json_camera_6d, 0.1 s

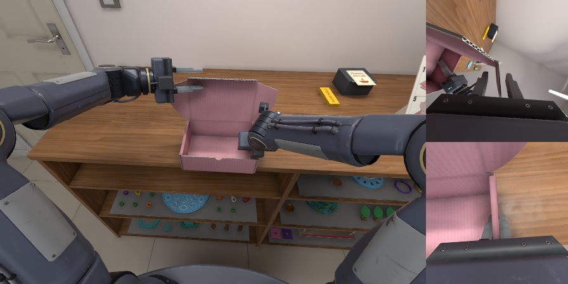R 132 19 689, 3 21 98, 100 4 -4, 9. L -42 -175 577, 94 -13 32, 2 -90 -44, 36. Base. Camera 548, 0 -67 -74
{"right": {"position": [0.132, 0.019, 0.689], "rotation": [0.049, -0.977, 0.207, 0.998, 0.042, -0.042], "gripper": 0.009}, "left": {"position": [-0.042, -0.175, 0.577], "rotation": [-0.343, -0.418, 0.841, 0.021, -0.899, -0.438], "gripper": 0.036}, "base": [0.000, 0.000, 0.000]}

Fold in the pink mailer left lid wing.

{"right": {"position": [0.132, 0.019, 0.691], "rotation": [0.048, -0.979, 0.199, 0.998, 0.041, -0.042], "gripper": 0.000}, "left": {"position": [-0.078, -0.178, 0.574], "rotation": [-0.294, -0.302, 0.907, 0.031, -0.951, -0.307], "gripper": 0.030}, "base": [0.000, 0.000, 0.000]}
